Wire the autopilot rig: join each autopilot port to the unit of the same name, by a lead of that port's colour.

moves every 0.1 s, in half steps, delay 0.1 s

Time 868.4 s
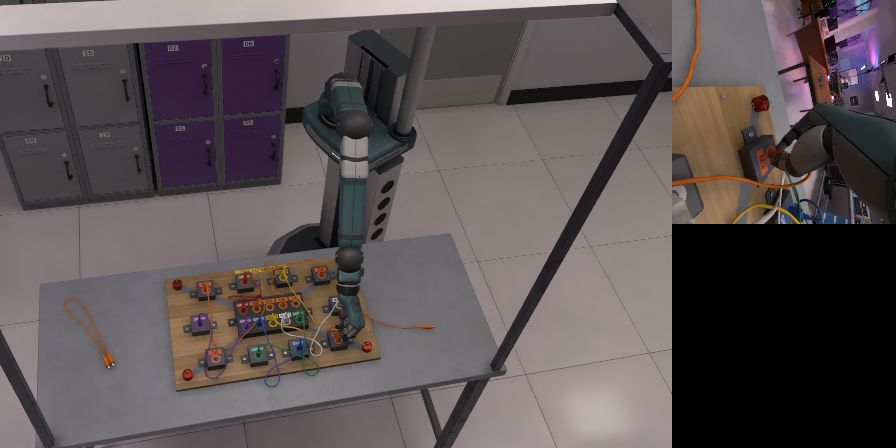C551 R544949512462589476557502418000t515537624i516557625m507545563e541838608

R497512501t507525489i505476489m500500501
R497508501503502499500t505523490i504478490
R497504501t501508498i501492498m500500501
R497500501t500498500i500501500m500500499
Rt500496500i499503500m500500499
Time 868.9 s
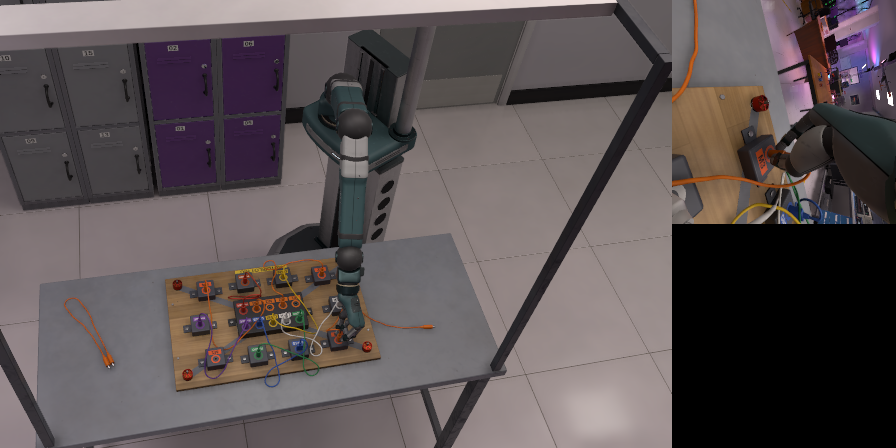C551 R544949512463590477556502417000t515537624i516558625m507545563e541837608

Rt500495500i499504500
hold
R498500499
hold
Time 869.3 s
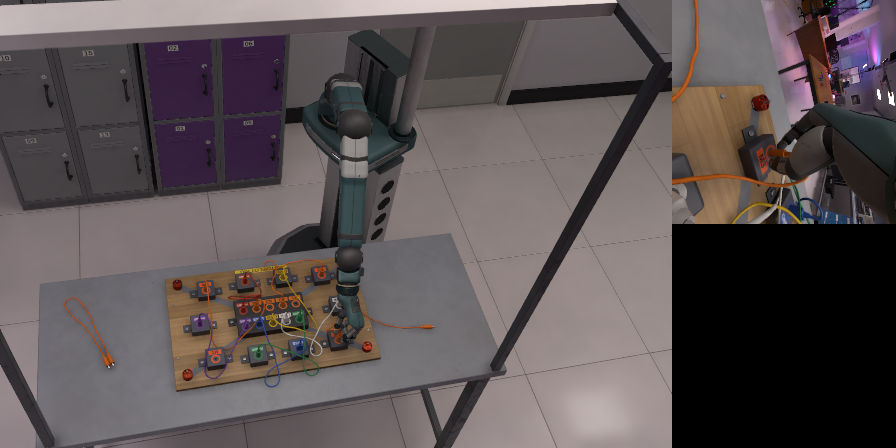C551 R544949512463590478556503417007t515532624i515562625m507545562e541837608

Rt500499500i500501500m500499503
R502496501t500499500i500502500m500499504
R512484507500498500500t500498501m500499508
R521466515500496500500m499500505
R526442515
